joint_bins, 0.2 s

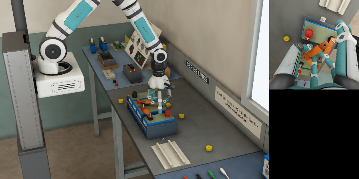R joints 7 37 115 -2 28 -150, 528 -64 998, 0 -2 -100, -81 59 -1, 21, tips 0 -19 146, 90 -29 145, 11 15 146, -10 15 146, -89 -29 145. Torso joints 862. Base. Camera -42 -1555 1858, 26 86 -44, 95 -30 -3

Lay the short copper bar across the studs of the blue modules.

107 130 125 129 129 119 10 128 128 128 128 128 128 128 128 128 128 128 128 128 128 128 128 128 128 128
